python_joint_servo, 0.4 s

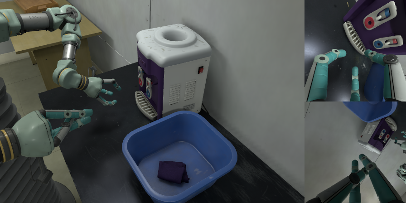R joints 87 48 -86 122 50 -28 -35, 544 -16 442, 54 80 -25, -83 56 0, 26, tips 0 34 130, 13 12 155, -10 5 154. L joints 69 66 -115 132 41 -111 -21, 423 421 145, 61 47 -63, 52 37 77, 53, tips 0 35 147, 30 -17 147, -30 -17 147. Torso joints 432. Camera 783 -359 833, -17 74 -66, 97 23 0
right.servo_j([1.512, 0.829, -1.503, 2.127, 0.870, -0.497, -0.605])
right.gripper.move(0.026)
right.move_thumb(0.000, 0.034, 0.130)
right.move_index(0.013, 0.012, 0.155)
right.move_middle(-0.010, 0.005, 0.154)
left.servo_j([1.200, 1.159, -2.014, 2.298, 0.723, -1.932, -0.370])
left.gripper.move(0.053)
left.move_thumb(0.000, 0.035, 0.147)
left.move_index(0.030, -0.017, 0.147)
left.move_middle(-0.030, -0.017, 0.147)
torso.move(0.432)

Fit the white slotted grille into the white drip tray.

finish()
